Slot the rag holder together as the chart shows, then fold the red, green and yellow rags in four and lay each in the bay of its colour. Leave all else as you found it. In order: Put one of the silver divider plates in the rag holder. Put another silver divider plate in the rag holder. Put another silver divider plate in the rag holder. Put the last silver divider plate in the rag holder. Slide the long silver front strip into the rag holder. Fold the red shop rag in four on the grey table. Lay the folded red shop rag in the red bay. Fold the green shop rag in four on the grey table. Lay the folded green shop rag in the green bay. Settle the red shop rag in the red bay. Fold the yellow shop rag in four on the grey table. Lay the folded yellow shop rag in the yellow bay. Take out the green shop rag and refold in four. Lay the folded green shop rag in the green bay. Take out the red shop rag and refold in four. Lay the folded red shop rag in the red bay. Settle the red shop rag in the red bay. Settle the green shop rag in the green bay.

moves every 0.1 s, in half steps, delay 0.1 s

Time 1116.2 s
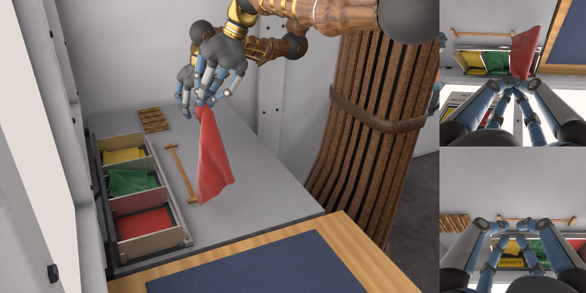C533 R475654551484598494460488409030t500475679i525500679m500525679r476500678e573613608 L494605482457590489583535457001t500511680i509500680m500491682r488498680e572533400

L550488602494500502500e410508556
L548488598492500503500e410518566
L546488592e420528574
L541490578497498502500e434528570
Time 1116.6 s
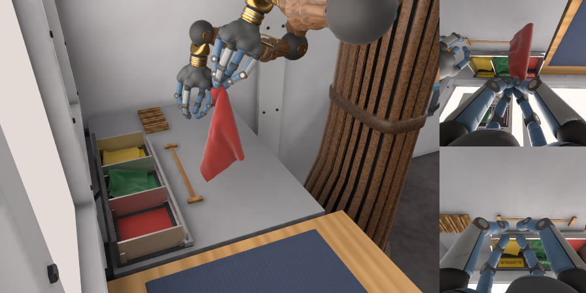C533 R475655551484598494460488409030t500475679i525500679m500525679r476500678e573613608 L504602503455588485583534456001t500511680i509500680m500491682r488498680e554537414

L528494556497498502500
L517496532
L509498513
hold
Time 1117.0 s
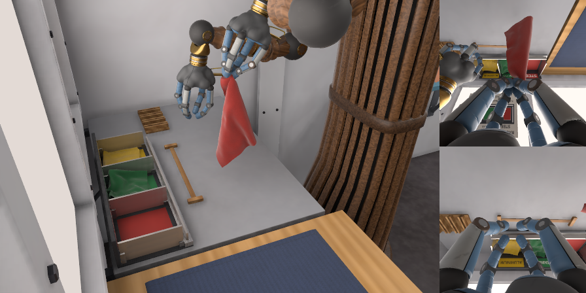C533 R475655552484598494460488409030t500475679i525500679m500525679r476500678e573614608 L509601513455588483583534456001t500511680i509500680m500491682r488498680e546540422

hold
hold
hold
hold
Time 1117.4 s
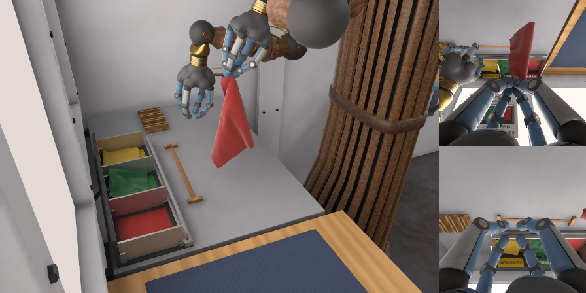C533 R475655551484598494460488409030t500475679i525500679m500525679r476500678e573614608 L509601513455588483583534456001t500511680i509500680m500491682r488498680e546540421

hold
hold
hold
L503498501498500501500
